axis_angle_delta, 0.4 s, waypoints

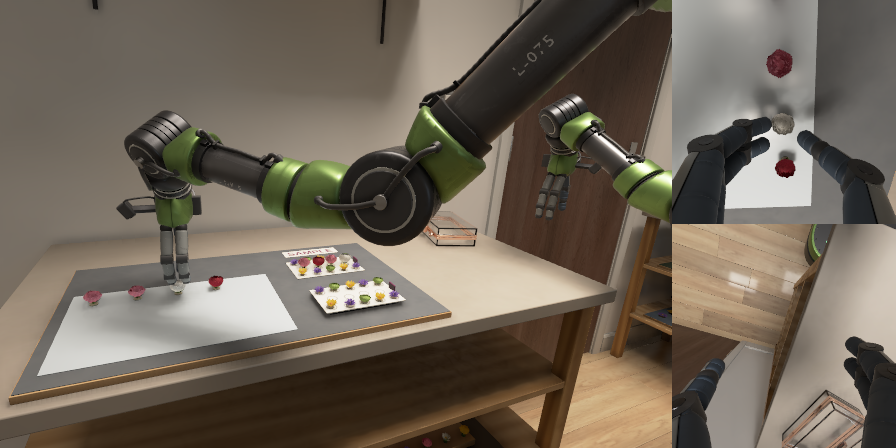R 559 -247 124, -1 0 -100, -42 91 0, 123, tips 0 -71 145, 12 70 146, -12 70 146. L 548 631 57, 0 0 -100, 99 -10 0, 27, tips 0 22 146, 12 -21 147, -12 -22 147. Base. Camera -140 607 337, 90 -35 -28, -35 -94 4

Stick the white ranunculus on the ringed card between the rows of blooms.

right position: 0.0 0.0 0.0; rotation: 0.96 -0.29 0.04 0.1; gripper: 12.4; thumb: 0.0 0.0 0.0; index: 0.0 0.1 0.0; middle: 0.0 0.1 0.0
left position: 0.0 0.4 -1.7; rotation: 0.85 -0.17 0.50 0.1; gripper: 2.7; thumb: 0.0 -0.1 0.0; index: 0.0 0.0 0.0; middle: 0.0 0.0 0.0
base: 0.0 0.0 0.0
